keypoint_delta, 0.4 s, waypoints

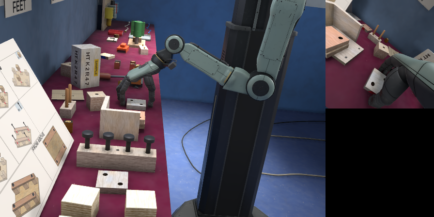R -50 459 1262, 0 100 0, -100 0 -6, 85, tips 19 4 149, 27 108 150, 5 108 150, -16 109 145. Base. Camera 478, 4 35 94, 99 -11 0

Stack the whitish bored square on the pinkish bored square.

R500501500486499499514500501t500508500i500492500m500491500r500491500 B500500500
